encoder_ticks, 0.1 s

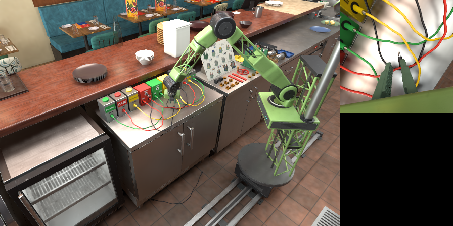R joints -10 44 103 -34 44 129, 848 48 921, -1 -39 -92, -100 3 0, 21. Torso joints 656. Base. Camera 760 1443 1913, 6 -79 -61, -100 -7 -1
1932,2546,3217,1666,2544,3512,21,656,0,0,2048

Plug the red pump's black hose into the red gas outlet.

1931,2546,3227,1669,2544,3533,21,656,0,0,2048
